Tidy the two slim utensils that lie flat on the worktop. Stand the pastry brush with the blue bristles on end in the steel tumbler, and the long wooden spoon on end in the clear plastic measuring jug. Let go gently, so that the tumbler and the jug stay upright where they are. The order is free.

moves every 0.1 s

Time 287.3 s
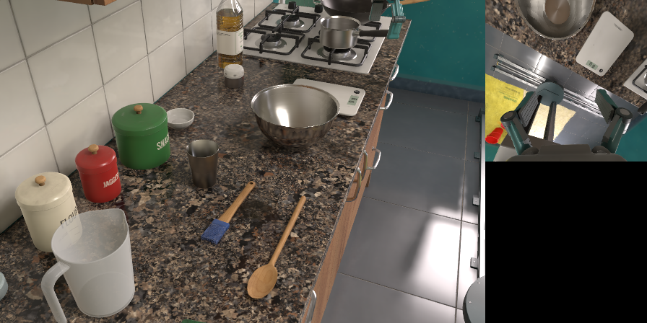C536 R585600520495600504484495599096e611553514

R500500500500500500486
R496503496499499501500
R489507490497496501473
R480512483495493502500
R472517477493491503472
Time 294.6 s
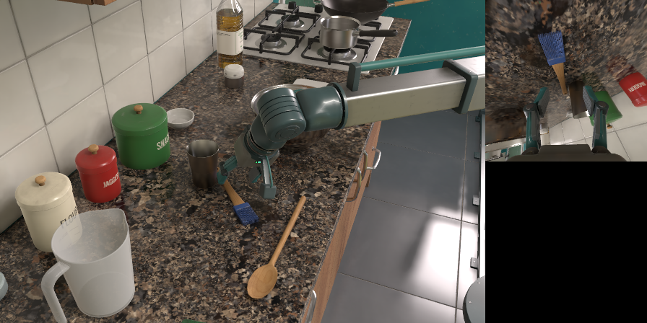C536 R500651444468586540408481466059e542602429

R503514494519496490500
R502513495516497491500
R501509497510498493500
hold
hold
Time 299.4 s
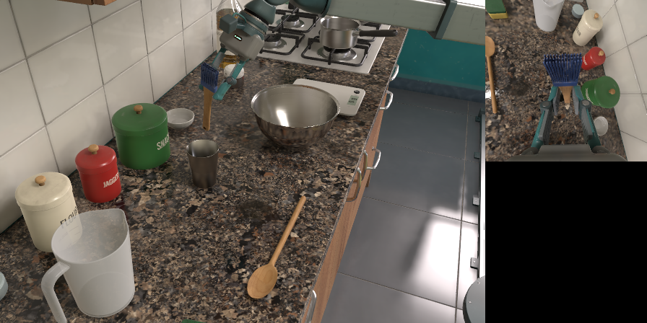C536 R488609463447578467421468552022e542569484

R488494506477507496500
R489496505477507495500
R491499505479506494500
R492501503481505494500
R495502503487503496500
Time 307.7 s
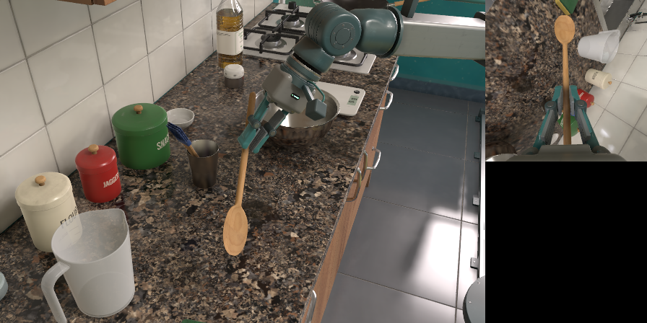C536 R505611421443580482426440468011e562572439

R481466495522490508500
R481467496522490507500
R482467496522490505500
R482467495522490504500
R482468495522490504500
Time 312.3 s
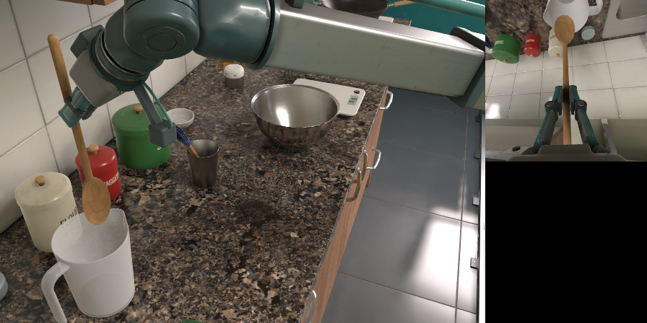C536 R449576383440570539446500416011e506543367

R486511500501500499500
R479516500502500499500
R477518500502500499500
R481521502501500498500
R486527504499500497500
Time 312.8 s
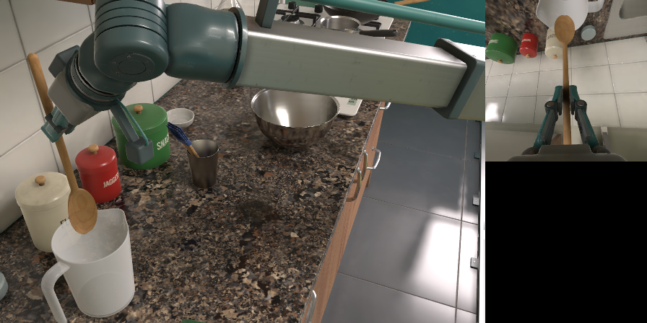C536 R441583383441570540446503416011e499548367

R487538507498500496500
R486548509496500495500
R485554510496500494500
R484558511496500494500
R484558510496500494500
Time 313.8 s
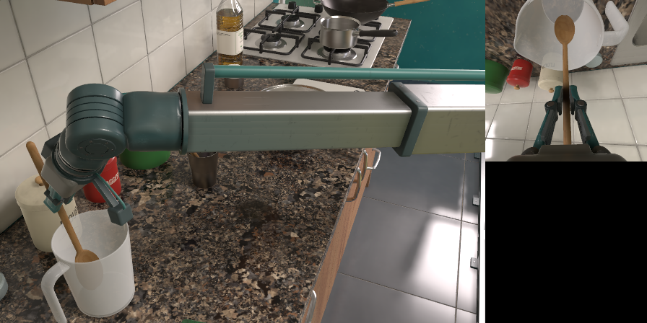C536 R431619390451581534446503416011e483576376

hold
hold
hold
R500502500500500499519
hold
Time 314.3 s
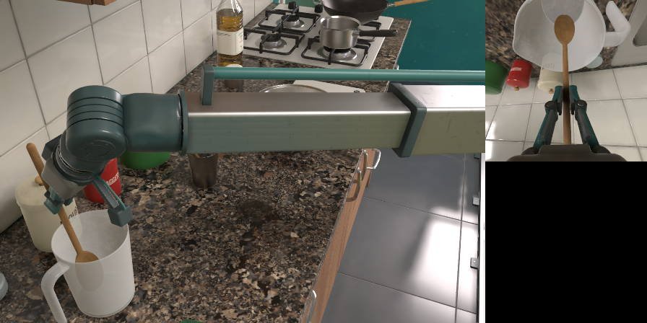C536 R431620390452581533446502416013e483577376

hold
hold
hold
hold
R501499498500500500506
R508495494
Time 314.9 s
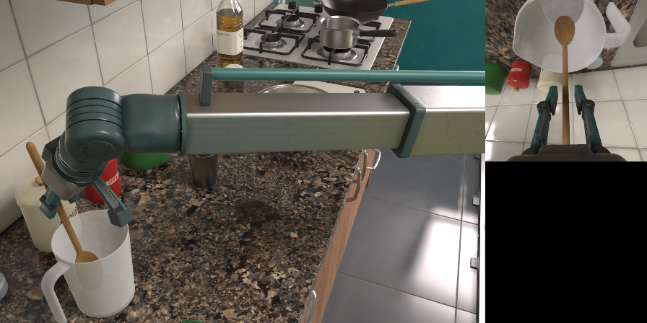C536 R431620390452581533446503416030e482577376

R517490489500500500518
R526485483
R533481479500500500516
R537479477
R539476475500500500519
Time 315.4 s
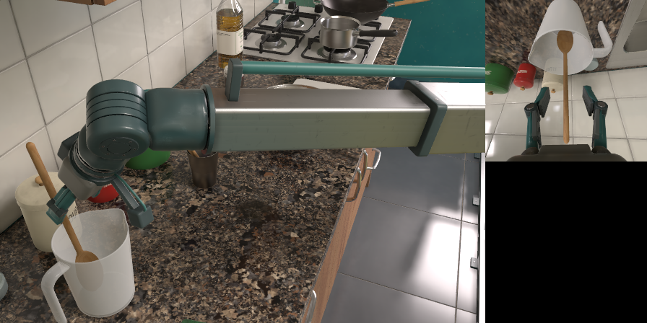C536 R439615384452581533446503416058e492572370

R539475474
R538476475500500500519
R535478477
R533479479500500500519
R528481483
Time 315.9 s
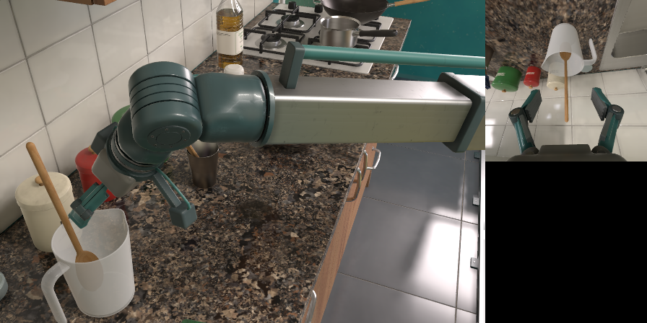C536 R456605373451581533446502416088e507563362

R523485485
R514491491
R507495495
hold
hold
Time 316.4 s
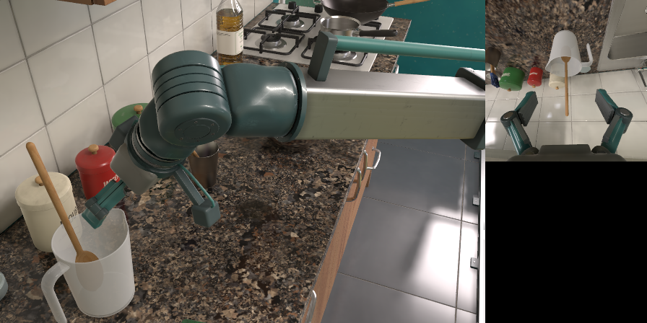C536 R462601369451581533446502416096e513560358

hold
hold
hold
hold
hold
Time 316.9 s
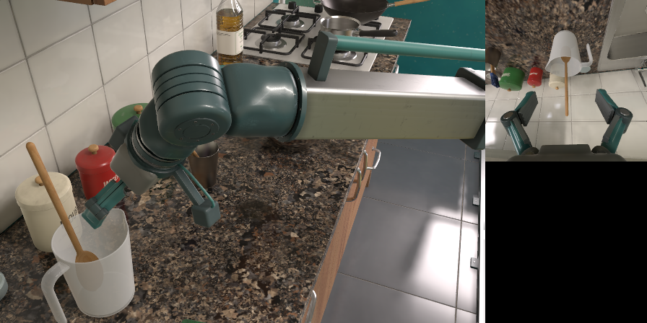C536 R462601369452581533446502416096e513560358

hold
hold
hold
hold
hold
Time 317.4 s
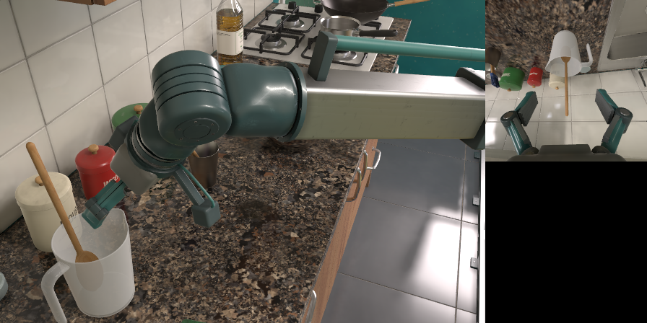C536 R462601369452581533446502416096e513560358

done
